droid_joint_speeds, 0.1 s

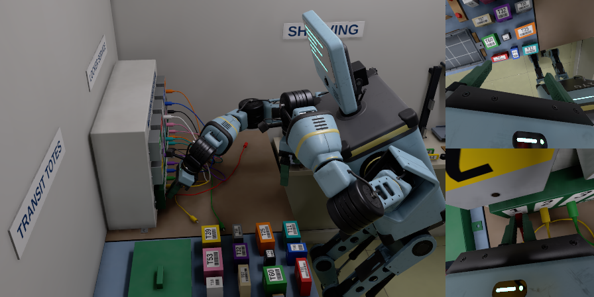R joints 115 6 -88 63 56 -71 63, 718 -21 92, 57 0 -82, -1 -100 -1, 13. L joints 149 49 -76 117 126 -111 49, 357 214 334, 0 -1 -100, -48 -88 1, 110. Torso joints 379. Base. Camera 626 1226 1056, -6 -84 -53, -100 8 -1

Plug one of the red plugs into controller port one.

[0.00, -0.02, 0.00, -0.04, 0.01, 0.01, -0.02, 0.71, 0.00, 0.00, 0.00, -0.01, -0.01, 0.00, -0.01, 0.00, 0.000, 0.000, 0.000, 0.00]
